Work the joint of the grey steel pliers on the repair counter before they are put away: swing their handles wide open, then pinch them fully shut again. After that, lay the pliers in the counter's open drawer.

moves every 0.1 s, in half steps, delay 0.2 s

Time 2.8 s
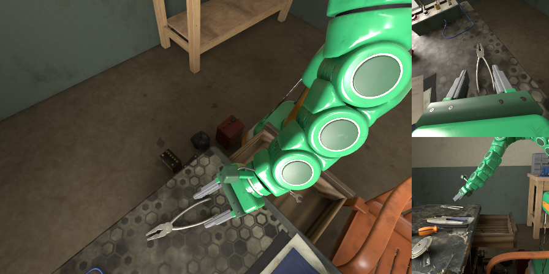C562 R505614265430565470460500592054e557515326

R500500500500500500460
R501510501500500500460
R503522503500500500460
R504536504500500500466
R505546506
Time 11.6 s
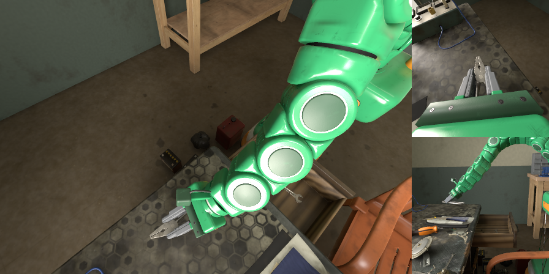C562 R486619257431565469459500591024e551522316

hold
R508498506501502499500
R518500513502506496500
R533500526502512493500
R548500540502518490500
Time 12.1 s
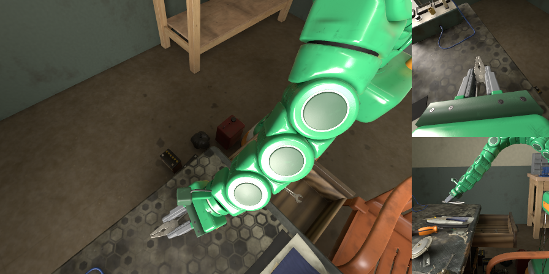C562 R487619258431566470460500592024e552521316

R563502553503524489500
R576504560503528486500
R583504568503530486500e528480521
R586502571505530487500e525484523
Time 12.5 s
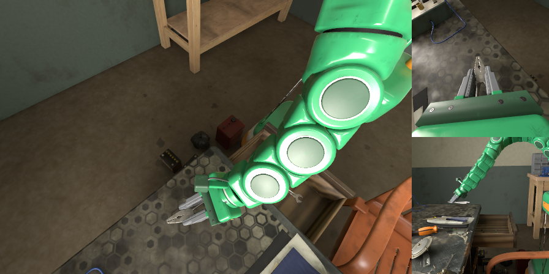C562 R499620267432571480473502596024e556517321

R586504571503530489500e523492528
R587504569503530492500e520498530
R584502569503528494500e520500528
R587504569503526494500e525492509
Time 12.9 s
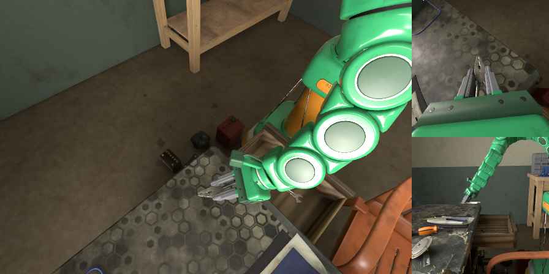C562 R518620281436576495494502600024e561514328

R583502568503524497500e527492505
R583504568504522502500e525508506
R570520557504524504500e527518482
R557542548503526506500e525534457
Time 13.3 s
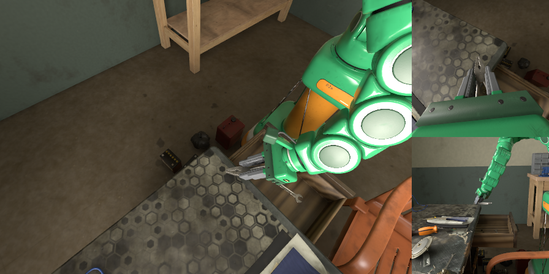C562 R536620296437578506511501599024e566514331

R533566532505528509500e517566443
R514586515504528510500e513592435
R501600504504528510500e515602428
R496600501504526510500e525600427
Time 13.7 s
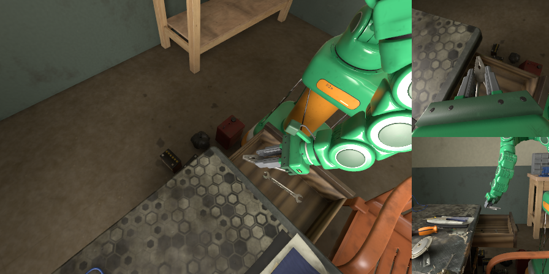C562 R546631304436574521530499595024e570527320

R494594500504524510500e533592430
R496584498503520509500e539580433
R496564498501514507500e537556437
R496548498501510504500e530538442
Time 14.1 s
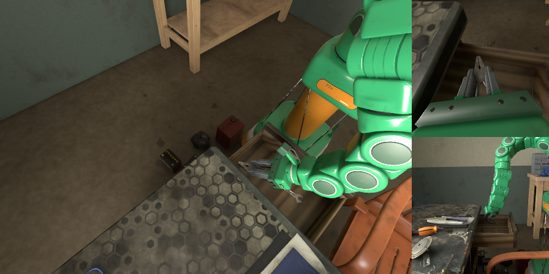C562 R545652304436568536548499588024e577546305

R500536497500506503500e523526454
R500530497e514522468
R499522499e508516476
R500520500e506514480
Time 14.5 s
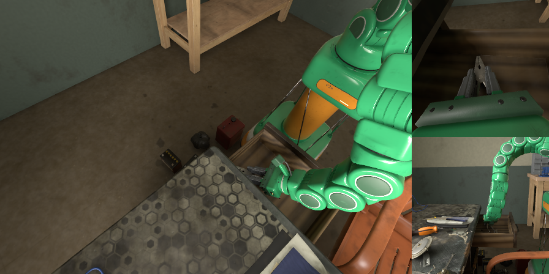C562 R545663304436565541554500584024e582554294

R500512500
hold
hold
R501502501499500499519
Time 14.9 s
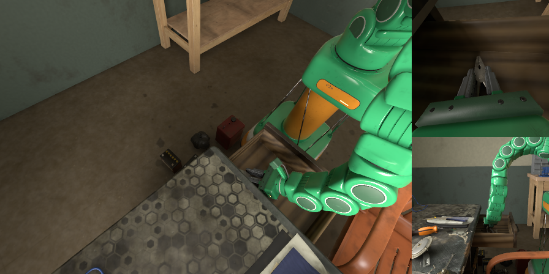C562 R545666304436565541553500585024e583555291

R501498501
hold
R500496500
R500486500
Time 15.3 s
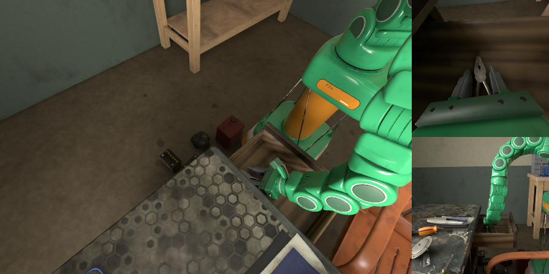C562 R545665304436566540553500585043e583555292

R500472500
R500446500
R503420500
R508402500e489418532
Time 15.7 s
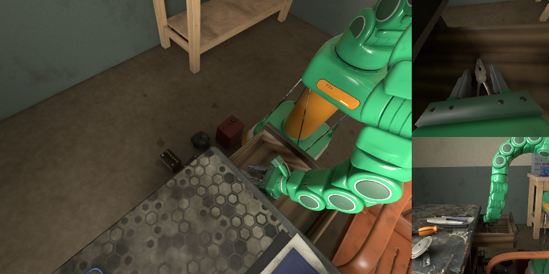C562 R545659304436566540553500585043e581549295

R517398498
R524394497
R530396494
R531404495
